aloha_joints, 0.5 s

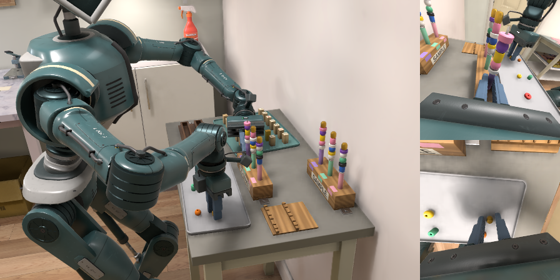R joints 81 52 -101 121 -104 78 -136, 365 -189 819, 0 0 -100, 46 -89 0, 23. L joints 69 46 -97 94 -23 34 -96, 458 34 866, 3 -94 -34, -100 -4 0, 11. Torso joints 353. Base. Camera 423 -1051 1478, -6 88 -47, 100 4 -6
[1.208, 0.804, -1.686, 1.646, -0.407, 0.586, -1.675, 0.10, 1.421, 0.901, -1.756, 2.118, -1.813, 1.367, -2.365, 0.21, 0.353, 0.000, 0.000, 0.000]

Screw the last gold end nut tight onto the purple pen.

[1.208, 0.804, -1.686, 1.646, -0.406, 0.586, -1.674, 0.00, 1.421, 0.901, -1.756, 2.118, -1.813, 1.367, -2.365, 0.05, 0.353, 0.000, 0.000, 0.000]
